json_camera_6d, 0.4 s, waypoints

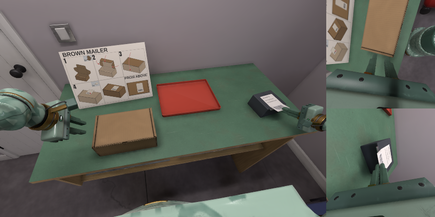R 593 8 697, -28 -35 89, -15 -90 -40, 1. L -288 67 507, 22 31 92, 18 92 -35, 23. Base. Camera 635, 0 -63 -78
{"right": {"position": [0.593, 0.008, 0.697], "rotation": [-0.948, 0.245, -0.204, -0.148, -0.905, -0.399], "gripper": 0.001}, "left": {"position": [-0.288, 0.067, 0.507], "rotation": [0.959, -0.245, -0.142, 0.182, 0.917, -0.354], "gripper": 0.023}, "base": [0.000, 0.000, 0.000]}

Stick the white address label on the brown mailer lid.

{"right": {"position": [0.589, -0.013, 0.689], "rotation": [-0.950, 0.239, -0.200, -0.144, -0.906, -0.397], "gripper": 0.000}, "left": {"position": [-0.288, 0.067, 0.508], "rotation": [0.959, -0.245, -0.142, 0.182, 0.917, -0.355], "gripper": 0.012}, "base": [0.000, 0.000, 0.002]}
